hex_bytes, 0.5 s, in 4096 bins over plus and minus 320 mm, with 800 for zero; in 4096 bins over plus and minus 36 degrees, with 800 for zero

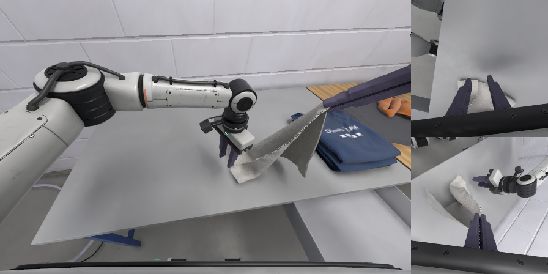R 289 184 265, -57 75 35, -63 -67 39, 3. L 78 430 278, 0 100 -1, -52 0 86, 39. Base. Head 0 48. Camera 1325, 0 74 67, 100 0 0

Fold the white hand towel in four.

800800800800800800FFF73B78A8B57FC7F2BF8B2D800800800800800
